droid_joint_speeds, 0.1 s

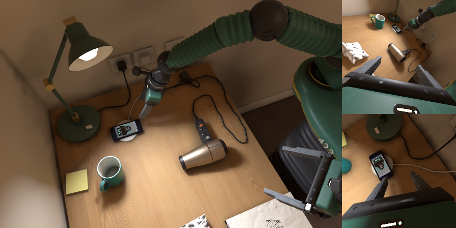R joints 14 57 -16 80 39 24 147, 636 -445 73, 39 -12 -91, -33 -94 -2, 73. L joints -8 2 -7 139 75 44 72, 410 15 279, 31 -67 -67, -79 -57 21, 110. Torso joints 605. Base. Camera 739 98 908, -20 -48 -86, -92 40 -1

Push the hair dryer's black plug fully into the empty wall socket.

[0.10, -0.46, -0.06, 0.85, 0.23, -0.37, 0.06, 0.37, 0.00, 0.00, 0.00, 0.00, 0.00, 0.00, 0.00, 0.00, 0.000, 0.000, 0.000, 0.00]
